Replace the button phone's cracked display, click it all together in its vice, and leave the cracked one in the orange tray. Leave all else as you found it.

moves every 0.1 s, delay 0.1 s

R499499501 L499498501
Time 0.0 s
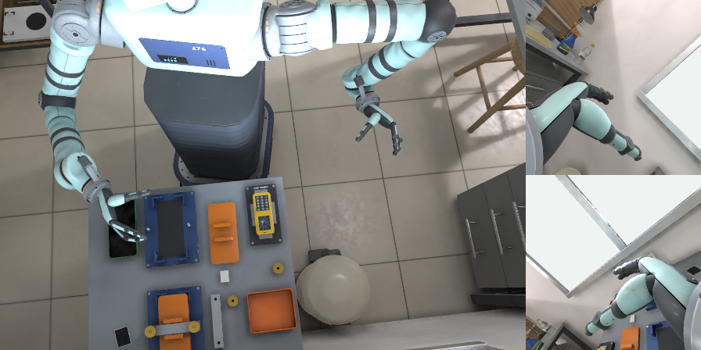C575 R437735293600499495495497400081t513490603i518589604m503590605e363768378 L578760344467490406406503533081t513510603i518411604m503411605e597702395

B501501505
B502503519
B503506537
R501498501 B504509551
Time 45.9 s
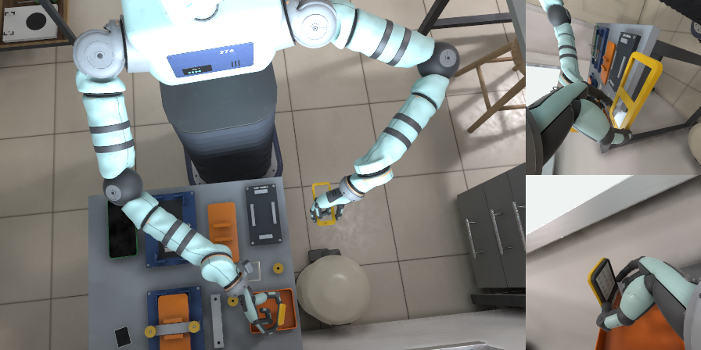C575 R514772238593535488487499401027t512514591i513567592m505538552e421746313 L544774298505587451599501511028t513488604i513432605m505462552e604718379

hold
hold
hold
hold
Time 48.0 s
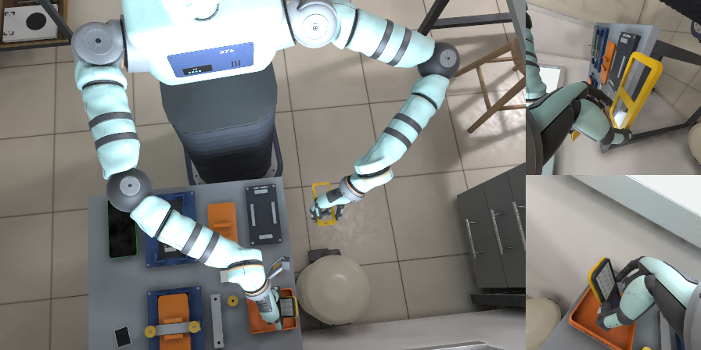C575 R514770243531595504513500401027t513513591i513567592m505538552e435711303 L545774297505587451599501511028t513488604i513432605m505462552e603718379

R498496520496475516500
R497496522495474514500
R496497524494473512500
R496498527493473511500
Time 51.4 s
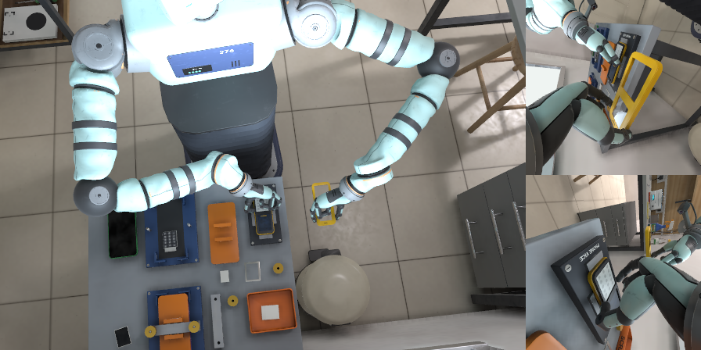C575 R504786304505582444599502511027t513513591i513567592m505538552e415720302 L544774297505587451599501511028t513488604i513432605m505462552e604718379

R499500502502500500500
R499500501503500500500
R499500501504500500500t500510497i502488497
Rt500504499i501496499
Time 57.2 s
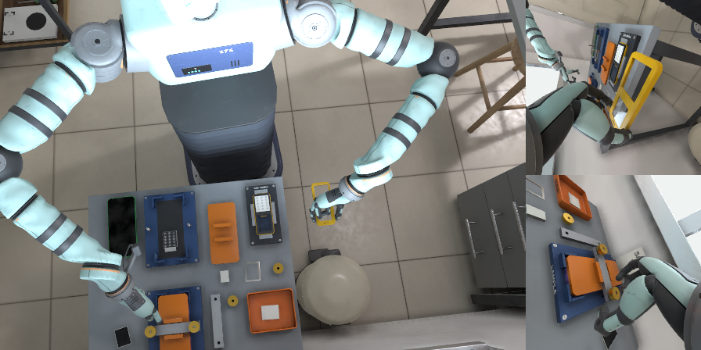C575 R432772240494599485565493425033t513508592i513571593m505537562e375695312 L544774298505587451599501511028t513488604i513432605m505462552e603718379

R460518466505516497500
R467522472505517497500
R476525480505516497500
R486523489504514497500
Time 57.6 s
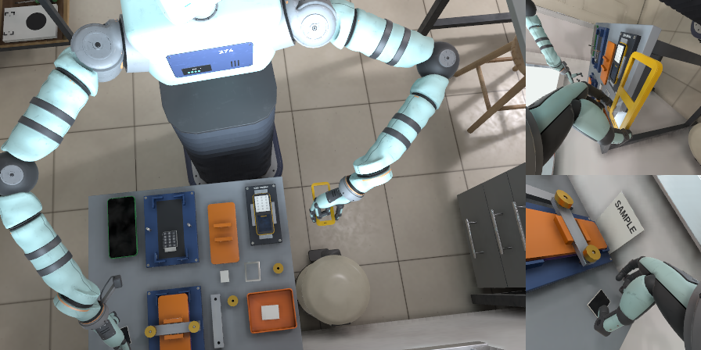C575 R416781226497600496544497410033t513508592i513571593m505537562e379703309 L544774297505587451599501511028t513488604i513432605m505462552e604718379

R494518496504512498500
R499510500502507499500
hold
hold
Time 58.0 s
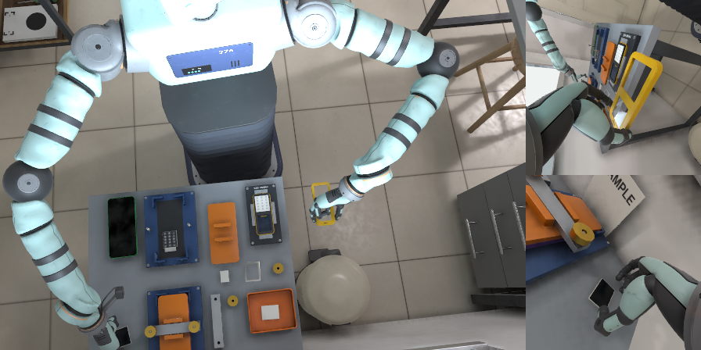C575 R413788224500600501531500405033t513508592i513571593m505537562e384710307 L544774297505587451599501511028t513488604i513432605m505462552e604718379

hold
hold
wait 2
R501499502
hold
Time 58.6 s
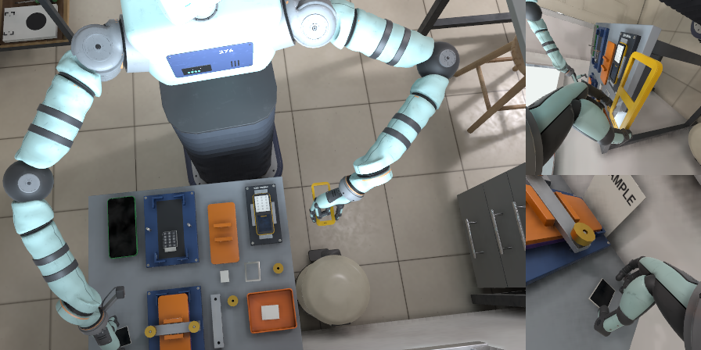C575 R413788224500600500531500405033t513508592i513571593m505537562e384710307 L544774297505587451599501511028t513488604i513432605m505462552e604718379

hold
hold
R500502501
R500505500
R500507500
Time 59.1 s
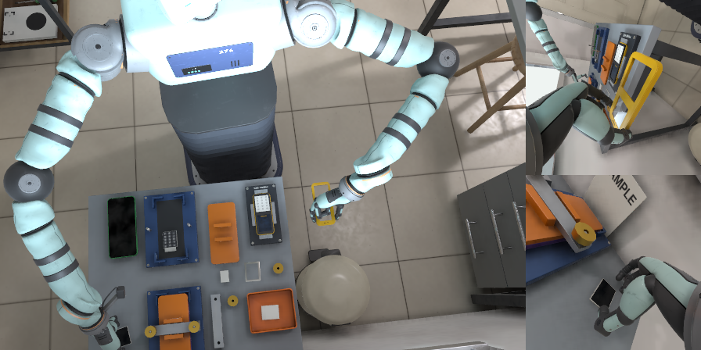C575 R413789224500600500531500405033t513508592i513571593m505537562e384710307 L544774298505587451599501511028t513488604i513432605m505462552e604718379

R500507501
R500505502
R500502501
R500501501
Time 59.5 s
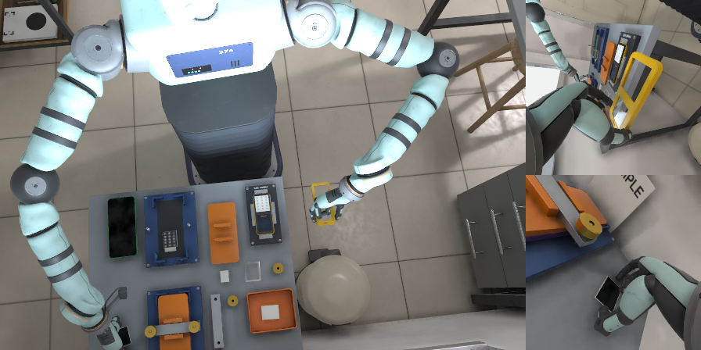C575 R413792223500600500531500405033t513508592i513571593m505537562e386714307 L544774297505587451599501511028t513488604i513432605m505462552e604718379

R500501502
hold
hold
Rt500503499i500497499
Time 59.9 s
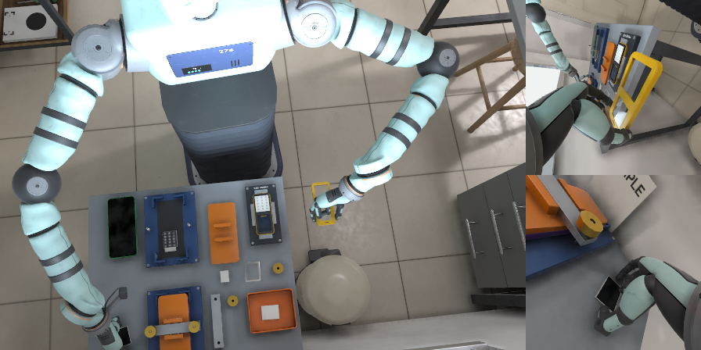C575 R413793223500600500531500405033t513508592i513570592m505537562e386714307 L544774298505587451599501511028t513488604i513432605m505462552e603718379

Rt501505499i501495499
hold
Rt501504500i501495500
Rt500505500i500495500
Rt500502500i500498500
Rt500503499i500497499m500500499
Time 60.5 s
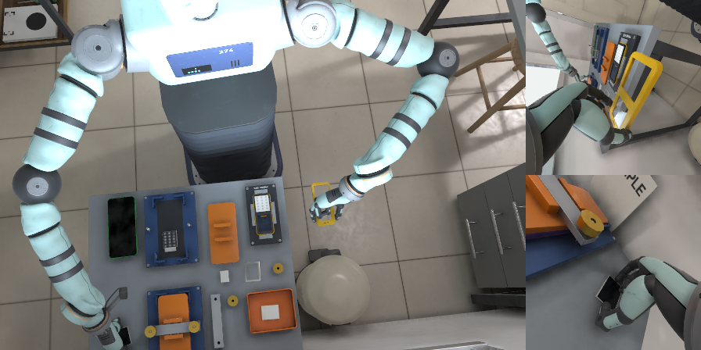C575 R414793223500600500531500405026t513513591i513565591m505537562e386714307 L544774298505587451599501511028t513488604i513432605m505462552e603718379

Rt500503499m500500498
Rt500504499i500496499m500500497
R499498502
R499496502m500500498
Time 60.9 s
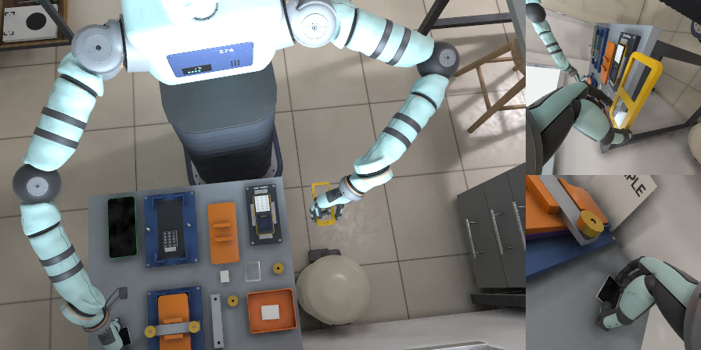C575 R414793223500600500531500405025t513513590i513566591m505537560e386714307 L544774298505587451599501511028t513488604i513432605m505462552e603718379

R500494502
R500492502t500504499i501494499m500500498
R500489501
R500488501t500505499i501493498m500500498
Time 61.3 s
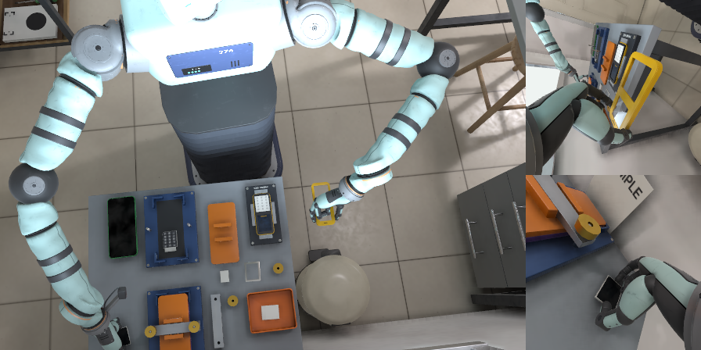C575 R413791223500600500531500405025t513514591i513566591m505537558e385713307 L544774297505587451599501511028t513488604i513432605m505462552e604718379

hold
R500497502t500507499i501492498m500500498
hold
Rt500508498i501491497m500501498
R500497502t501510498i502490497e503497498
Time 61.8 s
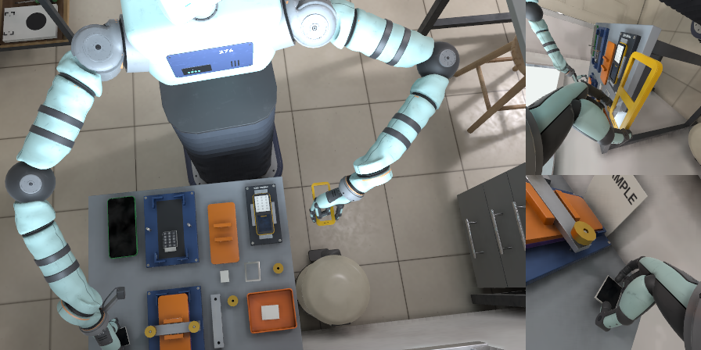C575 R413789223500600500531500405025t513513591i513565591m505537556e384711307 L544774298505587451599501511028t513488604i513432605m505462552e604718379

R501489503
R504480504m500500498
R511474509
R518471516
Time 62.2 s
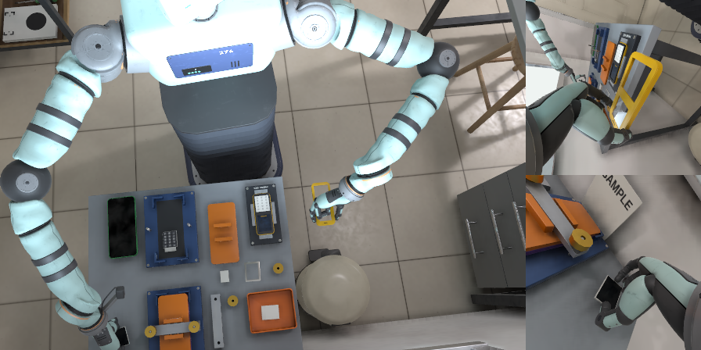C575 R414785224500600500531500405026t513513591i514565591m505538554e384706307 L544774297505587451599501511028t513488604i513432605m505462552e604718379

R526471524
R534473530500501501500
R538478533500503501500
R540483534501503500500
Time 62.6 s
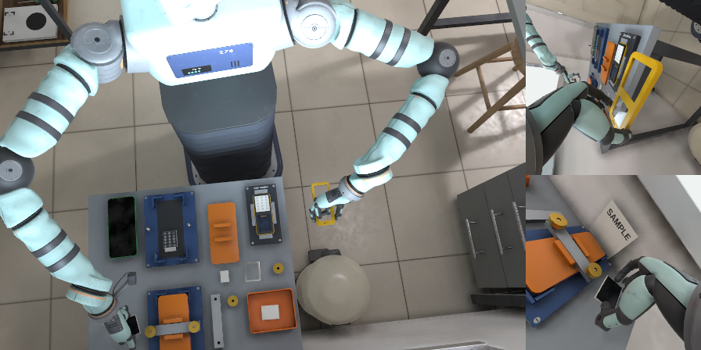C575 R425773233500600500530500405025t513513591i514565591m505538553e383691308 L544774298505587451599501511028t513488604i513432605m505462552e604718379

R541486535501502500500
R541489535500503500500
R541492534500503500500
R541494535500503500500e522493493
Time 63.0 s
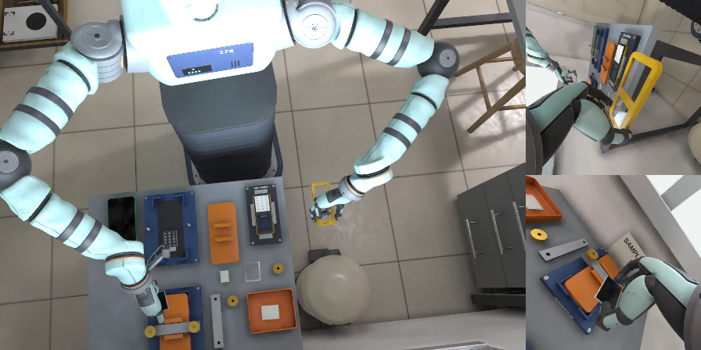C575 R443767247499600499526500403025t513513591i514565591m505537553e386685308 L544774298505587451599501511028t513488604i513432605m505462552e604718379

R541495535e527494492
R541497535501502500500e530495492
R541499535501503500500
R541501535500503500500
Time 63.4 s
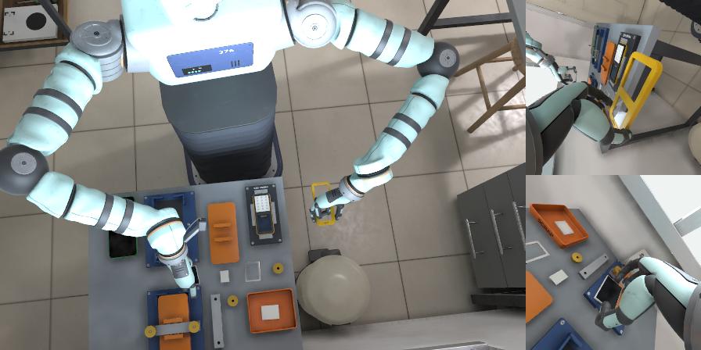C575 R464766264499600499522500402025t513513591i514565591m505538553e400682304 L544774298505587451599501511028t513488604i513432605m505462552e604718379

R541503534500503500500
R541505534500503499500
R540507534500502499500
R539510534500502500500e550506502
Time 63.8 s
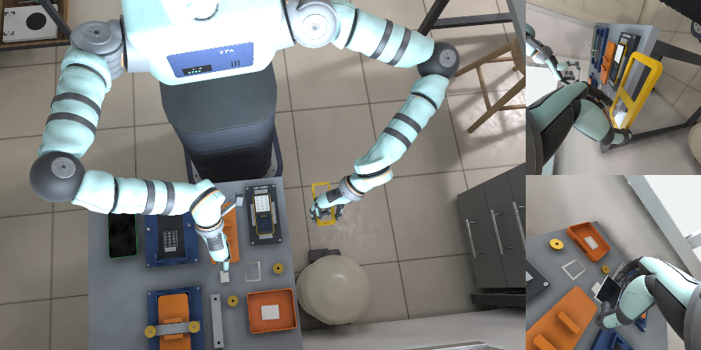C575 R481767277499600499518499402025t513513591i514565591m505538553e414683302 L544774298505587451599501511028t513488604i513432605m505462552e604718379

R538514533500503500500
R535518531500503500500
R527521524500502500500
R519521517500502500500
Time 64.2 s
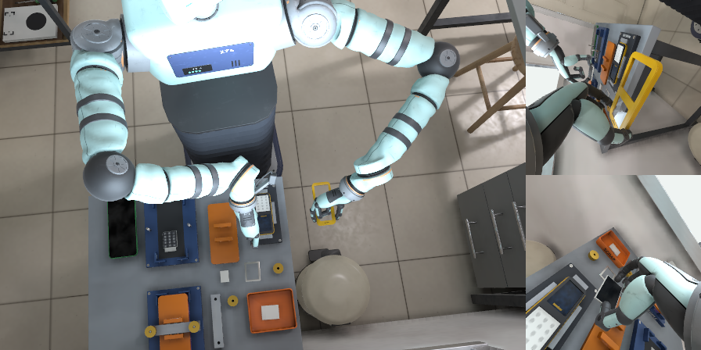C575 R498774291498600499513499401025t513513591i514565591m505538553e436687304 L545774298505587451599501511028t513488604i513432605m505462552e603718379

R510519510500502499500
R503514505500502499500
R500507502
R499501501
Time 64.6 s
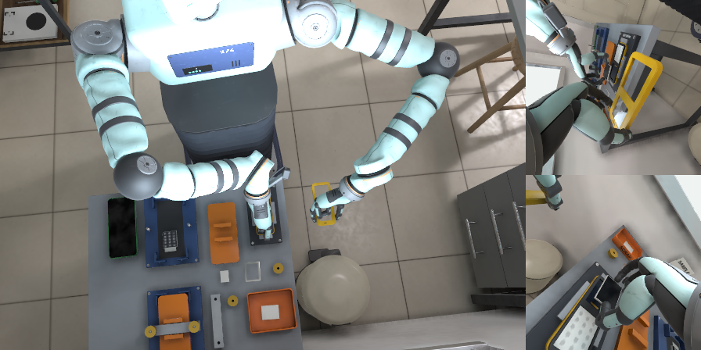C575 R504783296498600499510499401025t513513591i514565591m505537553e444695306 L544774298505587451599501511028t513488604i513432605m505462552e603718379

hold
hold
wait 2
R498498500499500500500
R497498500
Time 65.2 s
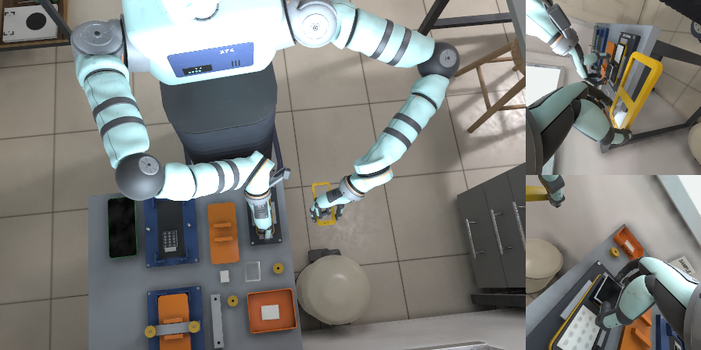C575 R504784296498600499510499401025t513513591i514565591m505537553e444695306 L544774298505587451599501511028t513488604i513432605m505462552e603718379

hold
hold
hold
R499502499501501501500
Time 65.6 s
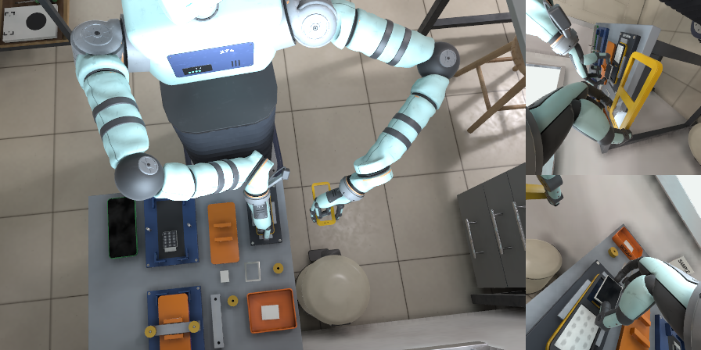C575 R504784296498600498510499401025t513513591i514565591m505537553e444695306 L544774298505587451599501511028t513488604i513432605m505462552e603718379

R499505498502501501500
R499504499
R499503500
R499502501
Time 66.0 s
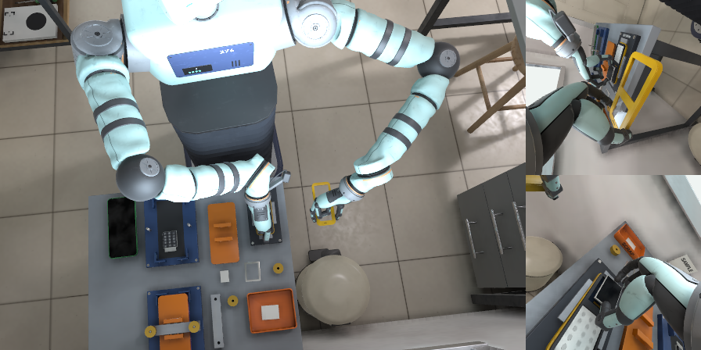C575 R504786295497600500509501400025t513513591i514565591m505538553e444697305 L544774298505587451599501511028t513488604i513432605m505462552e603718379

R499501501
R499500501
R499500502t502510497i500490497
hold
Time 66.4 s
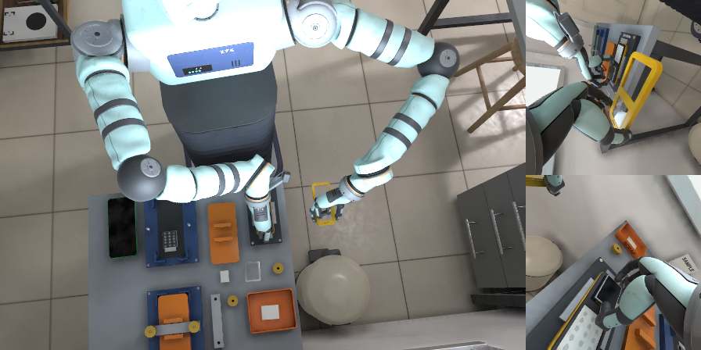C575 R504787295497600500509501400025t513513591i514565591m505537553e444698305 L544774298505587451599501511028t513488604i513432605m505462552e603718379

hold
R500500500500501499500
R500500500501501497500t500507498i501492498
R499501500501500494500t500502500i500497500
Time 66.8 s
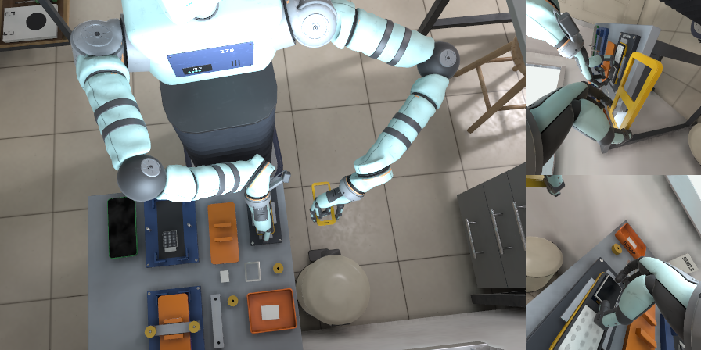C575 R504787295498600500508501400025t515514591i513565591m505537553e445698305 L544774298505587451599501511028t513488604i513432605m505462552e603718379

R498501500501500493500t500499500i500501500
R498501501t499499500
Rt499498500i500503500
R499500501t499497501i500503500
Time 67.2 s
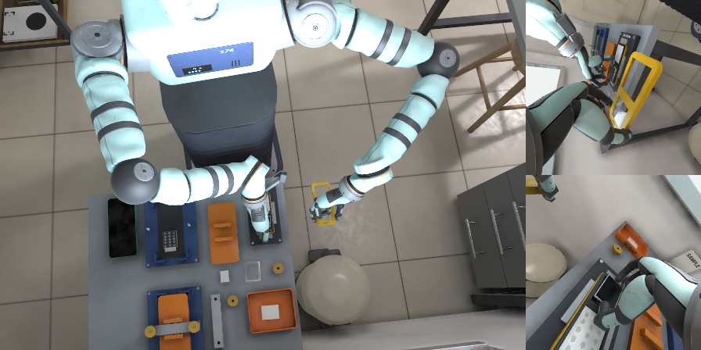C575 R504787295505600502508501400027t515513591i513566591m505537553e441699304 L544774298505587451599501511028t513488604i513432605m505462552e603718379

Rt500495503i499505502
Ri499505502
R499500501500500499500t501495503
R499500501500500500500t501495502i500500499
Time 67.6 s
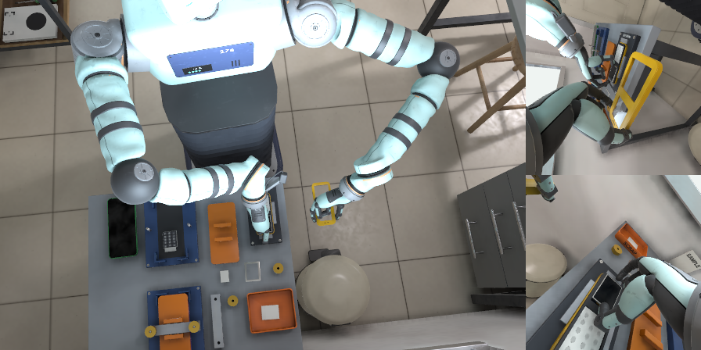C575 R504787295506600502508501400031t514511592i512571593m505538553e441699304 L544774298505587451599501511028t513488604i513432605m505462552e603718379

R499500502499502503500t501495501i500499499
R500500502498503505500t500494501
hold
Rt501494501
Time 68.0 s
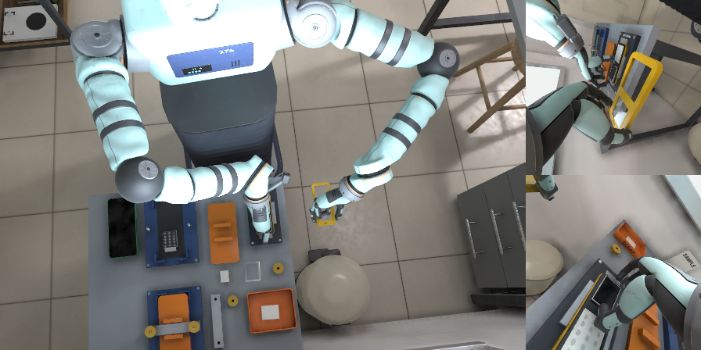C575 R504787295501600501506500400031t514510593i513571592m505537553e443698305 L544774297505587451599501511028t513488604i513432605m505462552e603718379

hold
Rt502494500
R499501503499499501500
R499502505499497501500t502494500
R500502506499495501500t502494501
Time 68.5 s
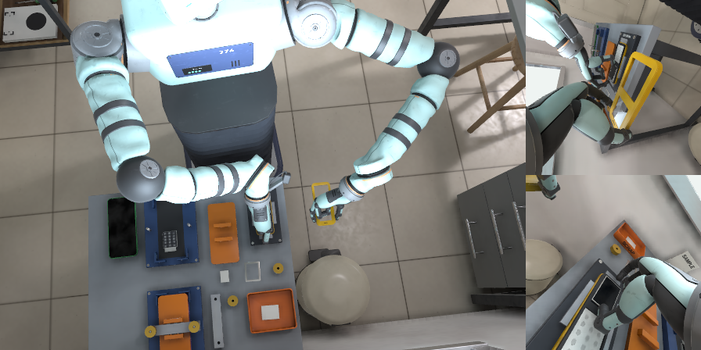C575 R504787295500600500507500400032t514509592i513571592m505538553e444698305 L544774297505587451599501511028t513488604i513432605m505462552e603718379

R499502506
R499502506500499500500t499499499i500496500m500499510
Rt499499500i501497500m500499509
Rt499502499i501496499m500500505
